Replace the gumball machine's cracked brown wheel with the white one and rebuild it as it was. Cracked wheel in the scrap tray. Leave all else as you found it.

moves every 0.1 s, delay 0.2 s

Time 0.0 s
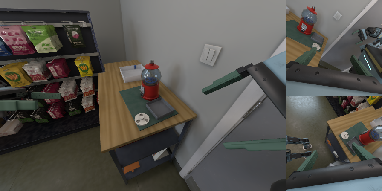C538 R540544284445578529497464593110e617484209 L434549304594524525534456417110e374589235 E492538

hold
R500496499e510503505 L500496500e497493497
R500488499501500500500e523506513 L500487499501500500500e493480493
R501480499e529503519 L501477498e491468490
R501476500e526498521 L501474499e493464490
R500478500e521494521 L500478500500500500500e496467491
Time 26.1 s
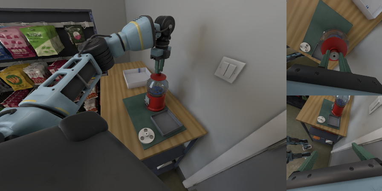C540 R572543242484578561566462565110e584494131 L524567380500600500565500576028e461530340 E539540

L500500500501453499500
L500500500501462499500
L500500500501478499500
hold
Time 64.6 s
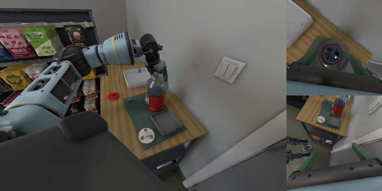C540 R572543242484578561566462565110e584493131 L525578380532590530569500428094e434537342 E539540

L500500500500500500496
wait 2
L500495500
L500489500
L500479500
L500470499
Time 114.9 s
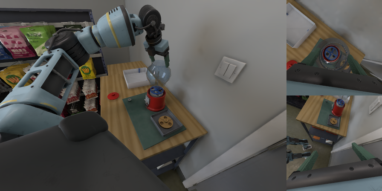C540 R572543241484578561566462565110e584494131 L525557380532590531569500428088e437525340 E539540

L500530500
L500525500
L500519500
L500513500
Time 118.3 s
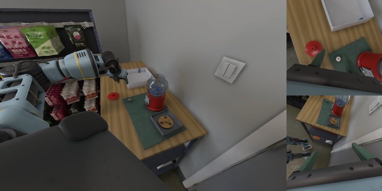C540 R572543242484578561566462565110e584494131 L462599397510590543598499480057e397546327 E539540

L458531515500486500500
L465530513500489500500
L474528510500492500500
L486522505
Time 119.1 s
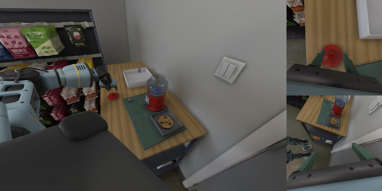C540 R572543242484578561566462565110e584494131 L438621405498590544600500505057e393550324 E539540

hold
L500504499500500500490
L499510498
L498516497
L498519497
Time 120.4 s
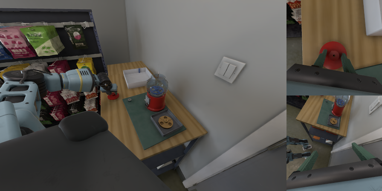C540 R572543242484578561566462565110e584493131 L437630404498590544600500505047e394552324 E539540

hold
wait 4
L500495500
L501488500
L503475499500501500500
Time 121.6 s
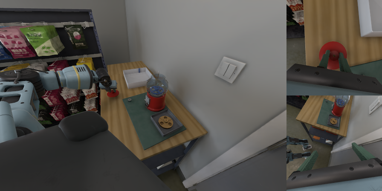C540 R572543242484578561566462565110e584493131 L439621403499590544600500503030e392550323 E539540

L538462490501511500500
L539463490501512500500
L539463489500512500500
L539463489500512500500e514489511
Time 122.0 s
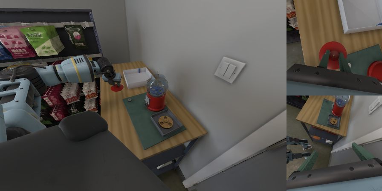C540 R572543242484578561566462565110e584493131 L453604400505590544599500489030e394548324 E539540

L538464489500511500500
L539463489500511500500
L539464489500511500500
L539463489500512500500
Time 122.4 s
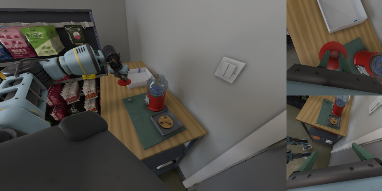C540 R572543242484578561566462565110e584493131 L470588395513589543596500472030e400544329 E539540

L538464489500512500500
L538464489500511500500
L538464489500511500500
L539464489500512500500e528480509
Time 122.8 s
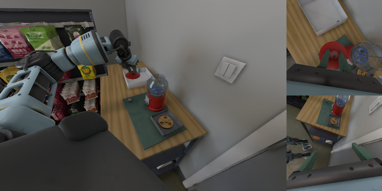C540 R572543242484578561566462565110e584493131 L487573391520590540590500456030e410539334 E539540

L541467488500512500500
L545475487500512500500
L547486486500511500500
L543495488500510500500
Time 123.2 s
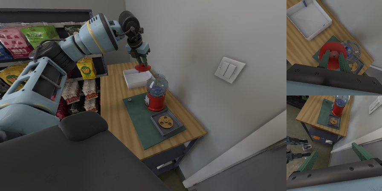C540 R572543242485578561566462565110e584493131 L504558386526590536581500441030e423532338 E539540

L536501490500508500500
L522505494500505499500
L511507497
L503505499501501500500
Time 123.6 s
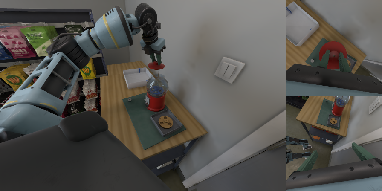C540 R572544242484578561566462565110e584493131 L522555381531590531571500430030e436529341 E539540

hold
L500499500500500500500
hold
hold
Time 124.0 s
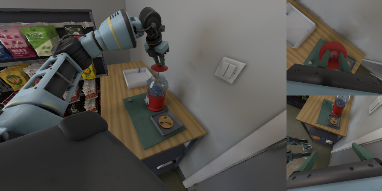C540 R572544242484578561566462565110e584493131 L525557381532590531569500428030e438530341 E539540

L499500500
L499501500
L500505499
L500508499
L500510499
L500510500
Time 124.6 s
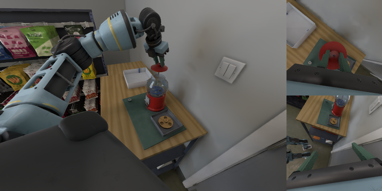C540 R572544242484578561566462565110e584493131 L525558380532590531569500428030e438530341 E539540

L500510500
L499511500
L500511500e497502500
L500512500e497502500
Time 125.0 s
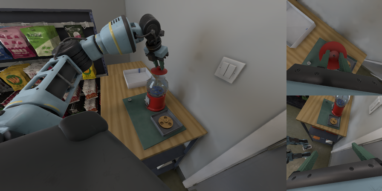C540 R572544242484578561566462565110e584493131 L525562380532590531569500428030e437532341 E539540

L500511500e497503500
L500511500
L501510500
L500510500
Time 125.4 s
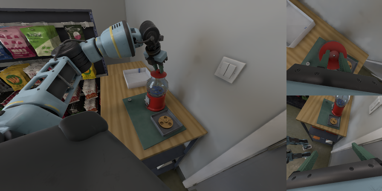C540 R572543242484578561566462565110e584493131 L525567380532590531569500428030e436534341 E539540

L500505500
hold
hold
L500500500500500500522
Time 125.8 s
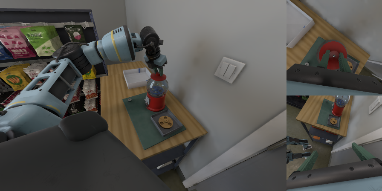C540 R573544242484578561566462565110e584493131 L525571380532590531569500428030e435535342 E539540

hold
hold
hold
hold
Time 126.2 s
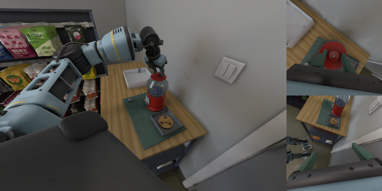C540 R573544242484578561566462565110e584493131 L525571380532590531569500428051e435535342 E539540

hold
L498495498
L495489496
L491480493500499500500
L486475492499498500503
L481480495498494500500
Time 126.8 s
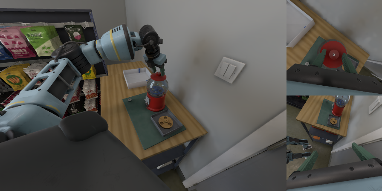C540 R573544242484578561566462565110e584493131 L524569380532590531569500428052e434535341 E539540

L477491500497490500500
L473503505495487500500
L470510509494484500500
L469514510494483501500
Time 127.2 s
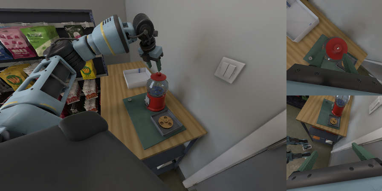C540 R573544242484578561566462565110e584494131 L517561378530590531575498434055e430532340 E539540

L469515510494482501500
L471515509494482500500
L473516509494483500500e486502496
L475519508494483500500e490502497
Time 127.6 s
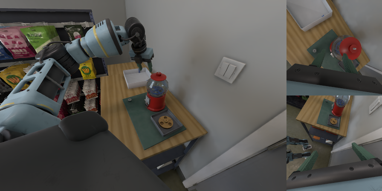C540 R573544242484578561566462565110e584493131 L504566381521593529589494455055e423535339 E539540

L477521507494482500500
L480524506494482500500
L482527505494483501500
L485529504494483501500
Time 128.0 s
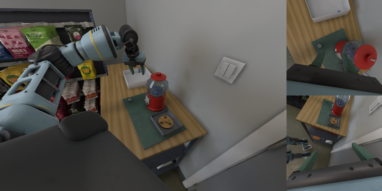C540 R572543242484578561566462565110e584494131 L493574385514596526598491481055e417537337 E539540

L487531503494482500500
L489531503494483500500
L489531503494483500500
L490532503494483500500
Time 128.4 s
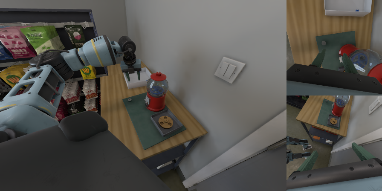C540 R572544242484578561566462565110e584493131 L486587386507598520599491508055e416541337 E539540

L489533502494482500500
L490533502494482500500
L490532502494483500500
L490531502494483500500
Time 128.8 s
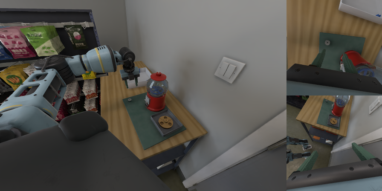C540 R572544242484578561566462565110e584493131 L481600387503599512594493534055e416545338 E539540

L490531502494484500500e504506502
L492530502495487500500
L495527501497490500500
L497521501498494500500
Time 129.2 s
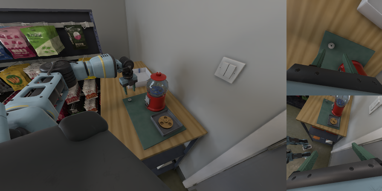C540 R572543242484578561566462565110e584493131 L476614388500600503582498557055e417549338 E539540

L499515500
L500508500
hold
hold
